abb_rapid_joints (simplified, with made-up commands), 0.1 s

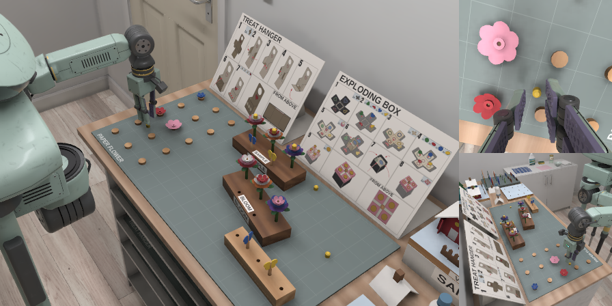R joints -94 101 80 103 76 97 64, 594 321 54, 0 -1 -100, -96 -26 0, 23. Torso joints 613. Base. Camera 78 -826 955, 44 62 -65, 82 -57 1
MoveAbsJ [-93.8,101.2,79.9,102.6,76.5,96.9,64.1], v10, fine, tool0;
g_MoveTo 23.2;
Set_torso [612.7];
Set_base [0.0,0.0,0.0];

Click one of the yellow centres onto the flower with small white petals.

MoveAbsJ [-94.2,101.1,80.3,102.4,77.0,96.8,64.6], v80, fine, tool0;
Set_base [-0.2,0.2,0.0];
